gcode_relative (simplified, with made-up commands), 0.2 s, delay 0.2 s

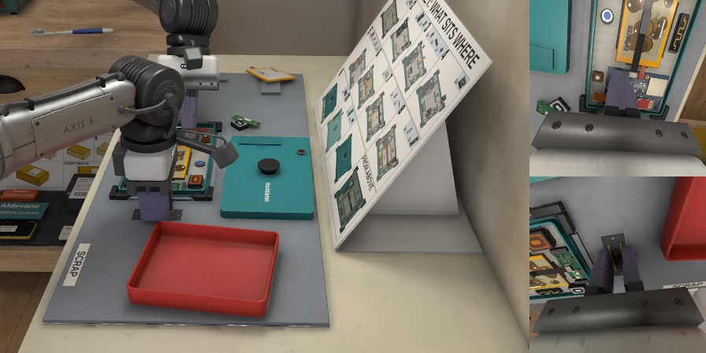R 593 -17 22, 0 0 -100, 15 -99 0, 16. L 582 193 46, 7 -43 -90, -99 -16 0, 0. Base. Camera 850 -690 518, -13 84 -53, 99 16 1

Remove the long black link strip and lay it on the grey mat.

T1 G91 G1 X0.0 Y0.0 Z5.5
T2 G91 G1 X0.0 Y0.0 Z0.0 A0.0 B0.0 C0.0 S0.3
